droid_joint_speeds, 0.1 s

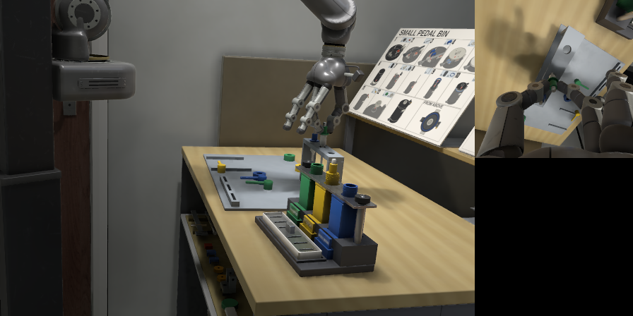R joints 19 43 -17 88 -3 61 132, 586 -308 1013, -3 0 -100, -99 13 3, 10, tips 0 -19 175, 30 103 173, 0 14 178, -30 98 175. Torso joints 867. Base. Camera -450 -1146 1234, 64 73 -24, 76 -65 6

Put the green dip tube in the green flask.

[-0.08, -0.30, -0.12, -0.16, -0.25, 0.57, -0.13, 1.00, 0.000, 0.000, 0.000, 0.000, 0.000, 0.000, 0.000, 0.000, 0.000, 0.000, 0.000, 0.000, 0.000, 0.000, 0.000, 0.00]
